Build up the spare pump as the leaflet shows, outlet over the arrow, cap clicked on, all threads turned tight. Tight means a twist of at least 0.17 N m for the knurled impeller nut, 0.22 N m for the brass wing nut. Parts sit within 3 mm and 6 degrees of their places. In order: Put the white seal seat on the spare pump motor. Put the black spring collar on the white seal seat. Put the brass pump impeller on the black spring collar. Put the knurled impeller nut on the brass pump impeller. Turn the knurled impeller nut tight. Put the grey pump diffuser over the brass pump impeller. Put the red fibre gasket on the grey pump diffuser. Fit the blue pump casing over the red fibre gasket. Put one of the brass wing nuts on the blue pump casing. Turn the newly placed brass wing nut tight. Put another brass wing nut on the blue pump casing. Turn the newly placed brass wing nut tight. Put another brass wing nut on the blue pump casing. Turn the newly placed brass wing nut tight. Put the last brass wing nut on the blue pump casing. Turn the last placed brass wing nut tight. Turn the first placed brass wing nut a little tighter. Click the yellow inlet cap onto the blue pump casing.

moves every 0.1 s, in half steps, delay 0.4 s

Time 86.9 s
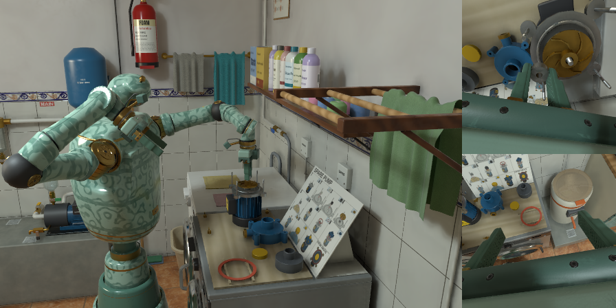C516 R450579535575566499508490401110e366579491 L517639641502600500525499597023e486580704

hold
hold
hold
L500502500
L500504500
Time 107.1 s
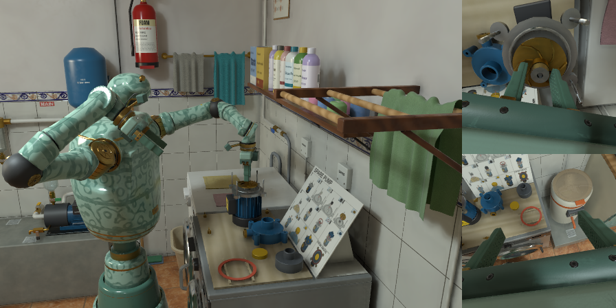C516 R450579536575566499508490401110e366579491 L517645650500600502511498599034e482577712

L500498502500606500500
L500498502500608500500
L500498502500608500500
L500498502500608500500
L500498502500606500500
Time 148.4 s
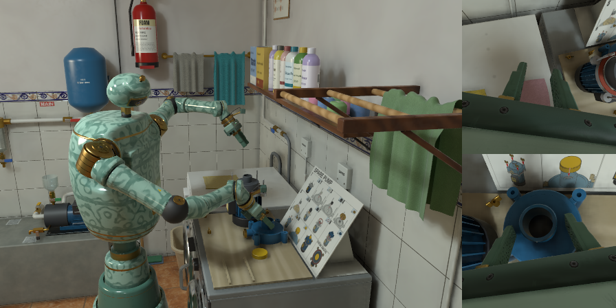C516 R536679615559576527544498410074e453632547 L518625715558580485474501403036e422582759

R498498500500500500460
R498498502500500500490
R498498502500500500490
R498498500500500500490
hold
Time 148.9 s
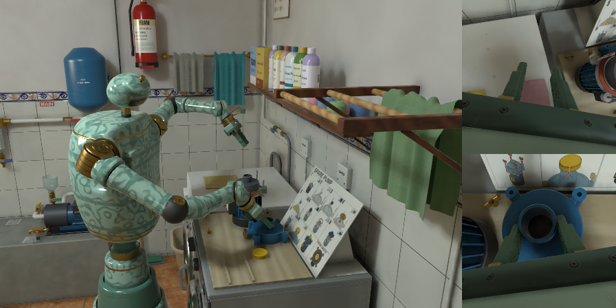C516 R536679615560576527543498410051e453632547 L518625715558580485474501403036e422582759

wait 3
R498476500
R498452498
R500420494502498498500
R497398488
R497386486502500496500e509462474
R497388486e509460478
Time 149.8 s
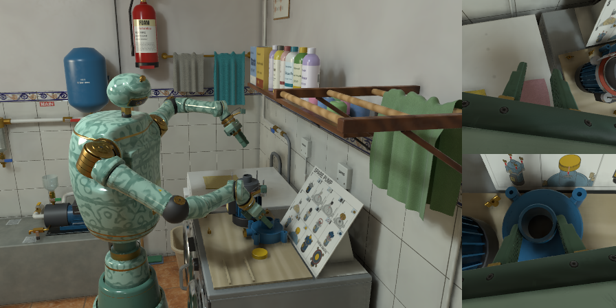C516 R536677615559576526543498410051e454632547 L518626715558580485474501403036e422582759

R495392490e511452481
R492388496
R488388503502498496500
R485390511
R478396529
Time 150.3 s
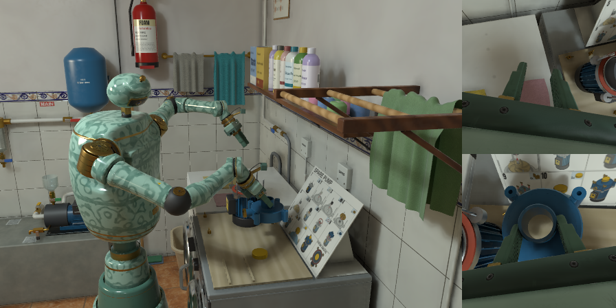C516 R535652611559576527543498410051e456622541 L518625715558580485474501403036e422582759

R473406547
R468424566500498498500
R464444578
R461466588
R461484592502498498500
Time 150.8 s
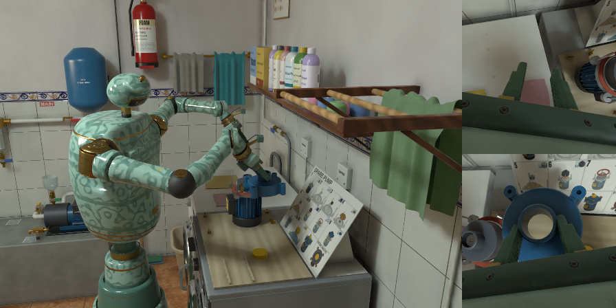C516 R531626615559576527544498410051e460607541 L518625715558580485474501403036e422582759

R463500588
R463508580
R470510562
R478506541
R487502519
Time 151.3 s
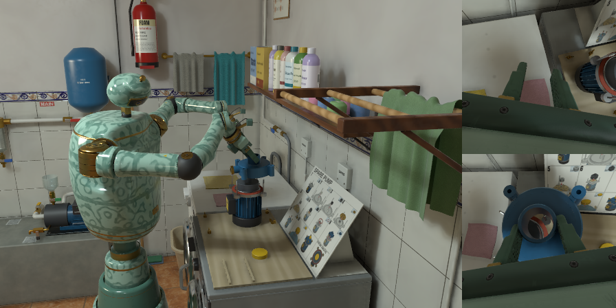C516 R522618638559576528545498411051e464598556 L518625715558580485474501403036e422582759

hold
hold
hold
hold
hold
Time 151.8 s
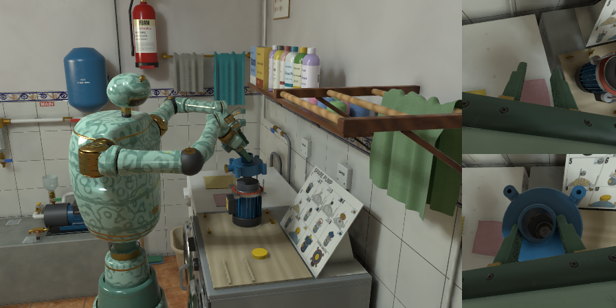C516 R516621650559575528545498411051e465598567 L518625715558580485474501403036e422582759

R496492498
hold
R496492500
hold
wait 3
R498498498498502502500
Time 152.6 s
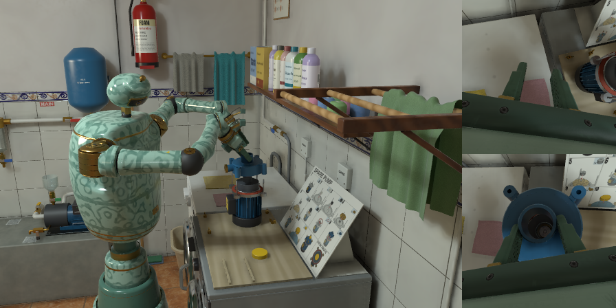C516 R516621650559575528545498411051e465598567 L518625715558580485474501403036e422582759

R498500498496504504500
R498500500496504504500
R498498500498504504500
R498502500
R498504500500500498500
R498504498
R496504498
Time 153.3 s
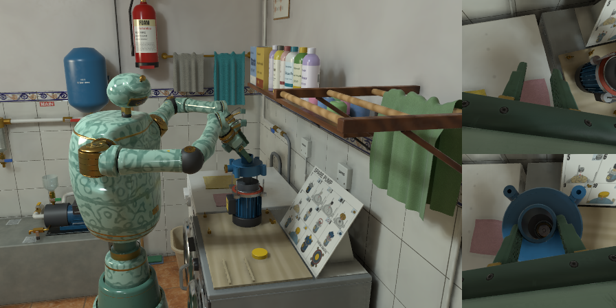C516 R516622650558578525543497410051e465597569 L518625715558580485474501403036e422582759

R496504500500500500500
R496504500
R496504500
R498504498
R498504498
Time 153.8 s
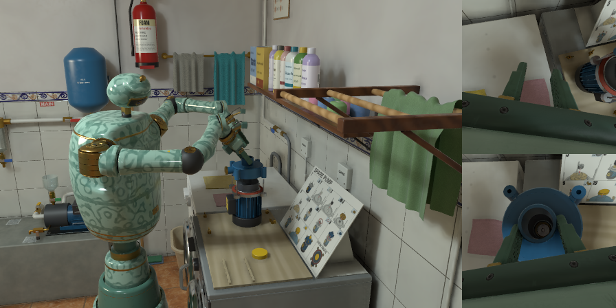C516 R517624650557579524542496409051e465598569 L518625715558580485474501403036e422582759

R496502500
hold
hold
hold
R498502498
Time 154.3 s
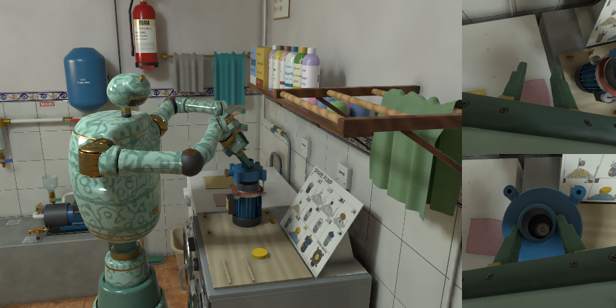C516 R517627650557579523542496409051e465599569 L518625715558580485474501403036e422582759

R498512500
R496520500
R496522500
R498524498
R498524498
R496524500
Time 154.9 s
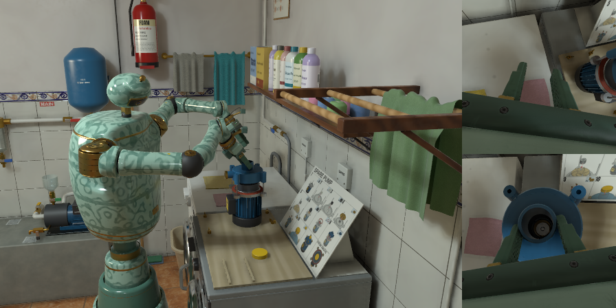C516 R517630650557579523542496410051e465601569 L518625715558580485474501403036e422582759

R496520500
R496516500
R498508498
R498502498
hold
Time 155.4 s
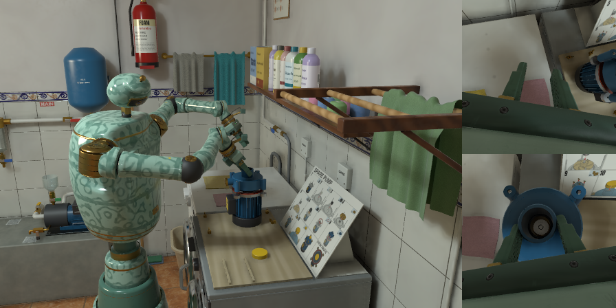C516 R517638650557579524542496410051e464606568 L518625715558580485474501403036e422582759

hold
R498494500500500500500
hold
hold
hold
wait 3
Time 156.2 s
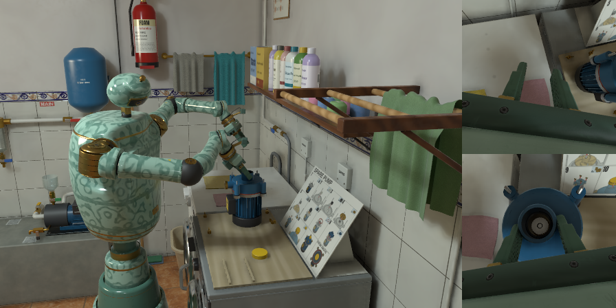C516 R517640650557579524542497409051e464607568 L518625715558580485474501403036e422582759

hold
R498498500500500500513 L488494493501480512500
R498496500 L481490487503458522500
R498480496 L475498481503444524500
R500462496500500498500 L471508478499432524500e595590479
R497450478502502498500 L467512476497426522500e600584466
R491446449502506498500 L468512468497424520500e592544461
R486456421500508498500 L466514460495422518500e580506458
R483476403500510498500 L462514456493420516503e564478464
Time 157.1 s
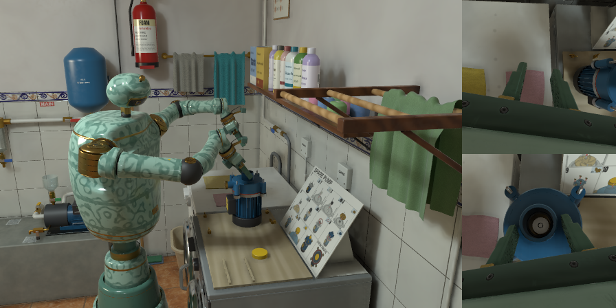C516 R516638650557579524542497409064e464606568 L514624712550587500500500400036e432590758

R484492397500512498500 L459522452489418515500e550464471
R482500395500512500500 L459526450485416513500e540456472
R482502393500510502500 L459528446485416511500e533468476
R482502393500510502500 L459528440484418507504e529478476
R482504393500512500500 L460532434482418503500e525492477
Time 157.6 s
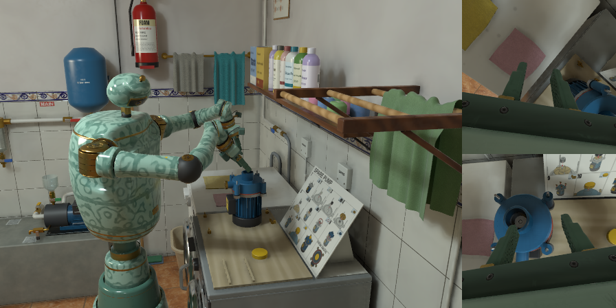C516 R514627635560577522537498407064e464600554 L505628703525594523566500425040e454598749

R482504393500512500500 L460536430482418501500
R480504393498510502500 L458540428482418499500
R480504393498510502500 L460542422484418495505
R480502393500512502500 L463546416484420493500
R480502393500512502500 L463550412486422493503
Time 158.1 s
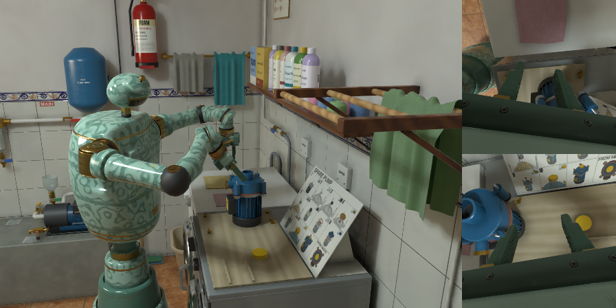C516 R510627606563576517527499404064e456602528 L494636687501598519600500495043e463591742

R478500393500512502500 L463554412488422491500
R478500395500510500500 L467554410491426489503
R478498395500510500500 L469556410492432492500
R478496395500512502500 L471556410492436492500
R476494396498510502500 L475558412494440492500e545532408
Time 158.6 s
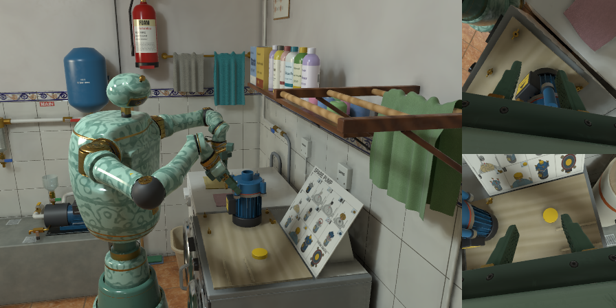C516 R505627577563577510518499402064e440602507 L484649666497600505575499566051e471593734

R474494396498510502500 L479558413496442494500e538538398
R472492396500510500500 L483560413496446498500
R470490398500510500500 L489560417498452502500
R465492402500510502500 L502552434498462506500
R463492408500510502500 L514538457495476510500
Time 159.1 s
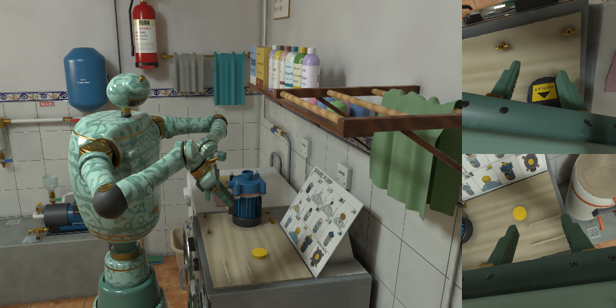C516 R499627548563577504508499400064e417602492 L476665642505600502520497598054e485599712

R464496428500506502500 L513520477494488508500
R467498452500504502500 L506506492
R475500475
R488500491 L500500498
hold
